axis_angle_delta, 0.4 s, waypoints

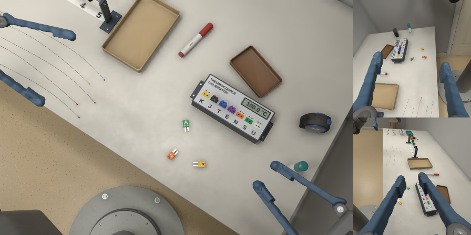R 433 -116 356, 9 92 -39, 96 3 29, 28. L 310 311 332, 38 -78 -49, -91 -22 -36, 124. Camera 293 -29 963, 17 16 -97, 70 -72 0

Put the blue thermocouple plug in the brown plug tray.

right position: 7.9 8.3 -12.4; rotation: -0.98 0.20 0.03 22.6; gripper: 2.4
left position: 0.0 0.0 0.0
